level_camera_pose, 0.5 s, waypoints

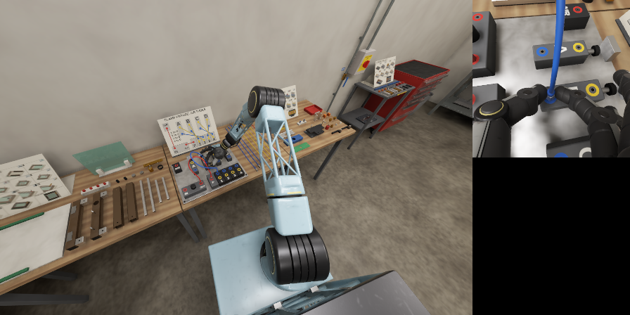R -210 897 741, -69 70 -19, -27 -1 96, 8, tips 0 -17 175, 30 94 176, 0 14 178, -30 94 176. Base. Head -17 49. Camera 1835, 0 75 66, 100 0 0
R448724435431570481473499596008t500500500i500500500m500500500r500500500 B500500500 E500500

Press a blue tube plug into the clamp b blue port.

R448725435432571482473499596023t500491500i500516492m500509499r500515492 E501500
